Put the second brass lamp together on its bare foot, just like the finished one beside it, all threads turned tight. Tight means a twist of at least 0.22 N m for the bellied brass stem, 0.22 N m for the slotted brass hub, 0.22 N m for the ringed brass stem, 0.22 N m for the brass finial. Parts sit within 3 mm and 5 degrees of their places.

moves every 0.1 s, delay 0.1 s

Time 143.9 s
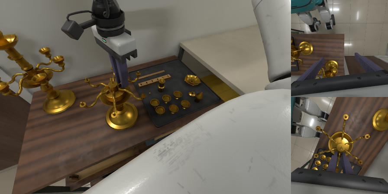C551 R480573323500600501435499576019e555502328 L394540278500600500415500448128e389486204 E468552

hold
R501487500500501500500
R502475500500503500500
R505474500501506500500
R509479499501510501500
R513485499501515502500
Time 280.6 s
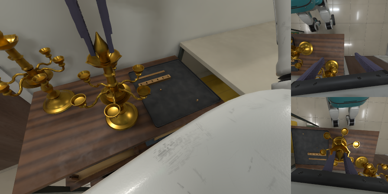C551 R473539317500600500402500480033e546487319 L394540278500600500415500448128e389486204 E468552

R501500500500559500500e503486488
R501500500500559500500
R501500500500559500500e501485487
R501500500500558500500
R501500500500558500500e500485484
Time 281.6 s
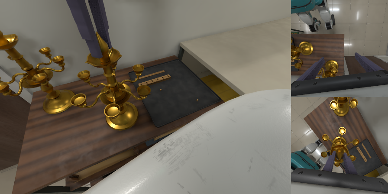C551 R473539317500600500545500589033e547472304 L394540278500600500415500448128e389486204 E468552

R501500499500559500500e500500501
R501500499500559500500e500502502
R501500499499558500500e501502503
R501500499499558500500e500500500
R500500499500559500500e500499499
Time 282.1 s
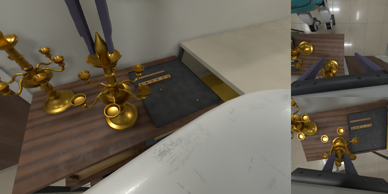C552 R473539317500600500600500509033e547472304 L394540278500600500415500448128e389486204 E468552

R500500499500559500500e500500500
R500500499500559500500e501500500
R500500499500555500512
R500500499500534500500
R500500499500512500500
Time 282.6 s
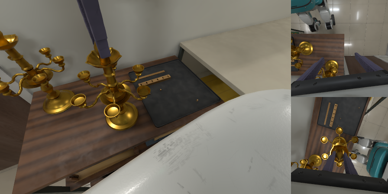C552 R473539317500600500553500415033e546471302 L394540278500600500415500448128e389486204 E468552

hold
R500500501500496500500
R500500500500477500500
R500500500500456500500
R500500500500447500500
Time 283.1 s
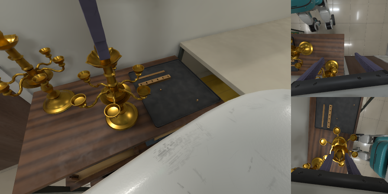C551 R473539316500600500548500412045e547471303 L394540278500600500415500448128e389486204 E468552

R500500501500446500500
R500500500500447500500
R500500500500447500500
R500500500500446500500
R500500500500446500500
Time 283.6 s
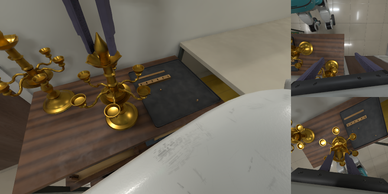C551 R473539316500600500600500494045e547479312 L394540278500600500415500448128e389486204 E468552

R500501500500446500500e499511510
R500501500500447500500
R500500500500447500500
R500500500500450500500
R500500500500469500500
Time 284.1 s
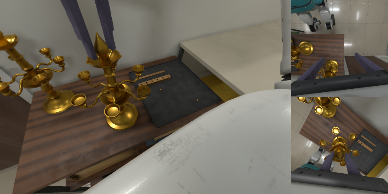C551 R473539317500600500557500582045e547486318 L394540278500600500415500448128e389486204 E468552

R500500500500489500500
hold
hold
R500500500500501500460
R500500500500501500460
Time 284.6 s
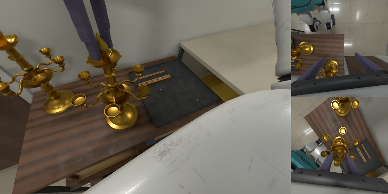C551 R473539317500600500532500595045e546488320 L394541278500600500415500448128e389486204 E468552

R500500500500500500460
R500500500500500500464
R500500499500503500500
R500500500500521500500
R500500500499541500500e502489491
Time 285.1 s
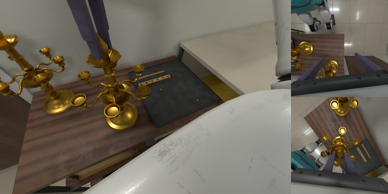C552 R473539317500600500534500594032e546488320 L394541278500600500415500448128e389486204 E468552

R500500500500550500500
R500500500500551500500
R500501500500550500500
R500501500500550500500
R500501500500551500500e502486487
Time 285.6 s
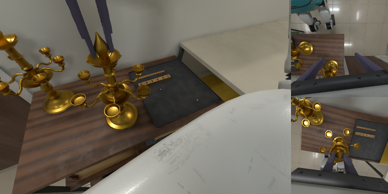C551 R473539317500600500594500534032e547482315 L394540278500600500415500448128e389486204 E468552

R500501500500551500500
R500501500500551500500
R501501500500547500500
R501501500500529500500
R501501500500511500500
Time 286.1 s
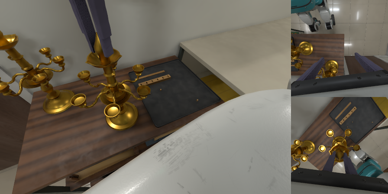C551 R473539317500600500587500450032e547476308 L394540278500600500415500448128e389486204 E468552

hold
hold
R501501500500501500514
hold
hold
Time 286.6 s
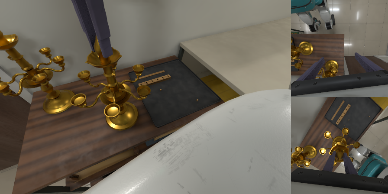C551 R473539317500600499577500437032e547475308 L394540278500600500415500448128e389486204 E468552

hold
hold
hold
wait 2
R500484500
R500469500
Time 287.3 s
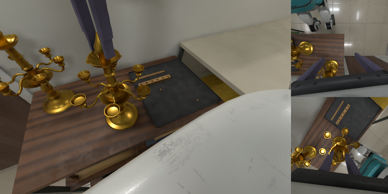C551 R473539317500600499577500436046e548475308 L394540278500600500415500448128e389486204 E468552

R500463500
R503465501501500500540
R512476505500500500540
R523488510500500500540e517497498
R536495516500500500540
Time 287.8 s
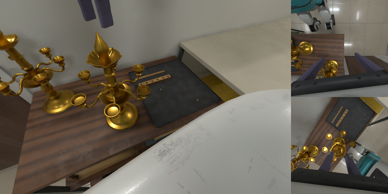C551 R477522318499600500577500436046e548472304 L394540278500600500415500448128e389486204 E468552

R547498520500500499540
R552498522500500499540
R551498522500500500540
R544499519500500500540
R534499515500500499540
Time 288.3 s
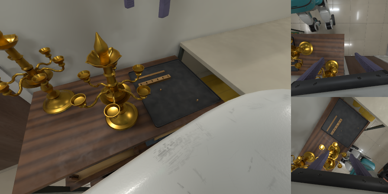C551 R502521329499600500577501436086e569476306 L394540278500600500415500448128e389486204 E468552

R518499508500500499540
R505500502
hold
hold
hold
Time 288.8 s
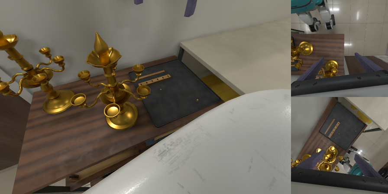C551 R509521331499600500577500436128e576479307 L394540278500600500415500448128e389486204 E468552

hold
hold
hold
hold
hold
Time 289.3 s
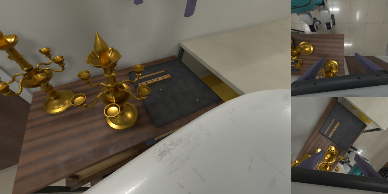C551 R509521331500600500577500436128e575479307 L394540278500600500415500448128e389486204 E468552

hold
hold
hold
hold
hold
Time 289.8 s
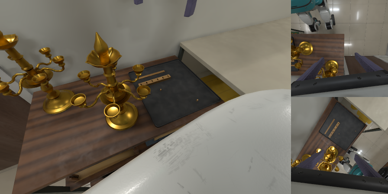C551 R509521331500600500577500436128e575479307 L394540278500600500415500448128e389486204 E468552

done
